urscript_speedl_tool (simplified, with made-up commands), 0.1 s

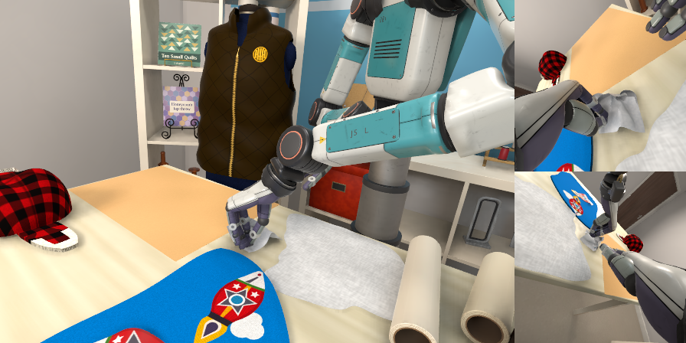R 148 292 711, -16 98 7, -86 -10 -50, 26, tips 55 104 75, 27 141 91, 5 150 97, -18 141 93, -39 120 81. L 3 327 540, 2 100 -9, 90 -6 -44, 0, tips 14 -45 122, 22 -51 120, 3 -49 123, -13 -48 120, -28 -50 106. Camera 1122, 2 32 95, 100 -6 0

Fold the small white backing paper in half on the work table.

right: speedl(in_tool([0.000, 0.000, 0.000, 0.00, 0.00, 0.00]), a=5)
right: rq_move(183)
right: set_thumb([0.000, 0.000, 0.000])
right: set_index([0.000, 0.000, 0.000])
right: set_middle([0.000, 0.000, 0.000])
right: set_ring([0.000, 0.000, 0.000])
right: set_little([0.000, 0.000, 0.000])
left: speedl(in_tool([-0.004, 0.001, 0.001, 0.00, 0.00, 0.00]), a=5)
left: rq_move(255)
left: set_thumb([0.000, 0.000, 0.000])
left: set_index([0.000, 0.000, 0.000])
left: set_middle([0.000, 0.000, 0.000])
left: set_ring([0.000, 0.000, 0.000])
left: set_little([0.000, 0.000, 0.000])
